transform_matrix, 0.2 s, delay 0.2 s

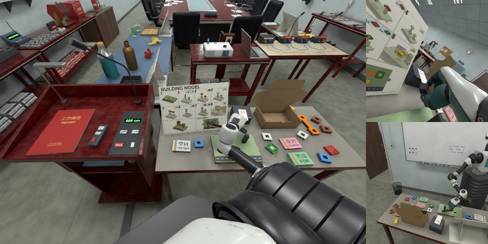R 353 -575 117, 12 -48 -87, 42 -77 48, 5, tips 15 33 124, 15 61 125, 7 45 63, -10 43 56, -22 42 51. Base. Head -31 48. Camera 59 -44 729, 57 -35 -75, -52 -85 0
matrix: 0.898 0.424 0.121 0.353 0.427 -0.767 -0.479 -0.575 -0.110 0.481 -0.870 0.117; gripper: 0.005; thumb: 0.015 0.033 0.124; index: 0.015 0.061 0.125; middle: 0.007 0.045 0.063; ring: -0.010 0.043 0.056; little: -0.022 0.042 0.051
base: 0.000 0.000 0.000
head: -0.550 0.837

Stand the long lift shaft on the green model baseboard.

matrix: 0.946 0.194 0.261 0.349 0.294 -0.855 -0.428 -0.555 0.140 0.481 -0.865 0.134; gripper: 0.000; thumb: 0.018 0.062 0.111; index: 0.021 0.031 0.111; ring: -0.010 0.044 0.056
head: -0.547 0.838
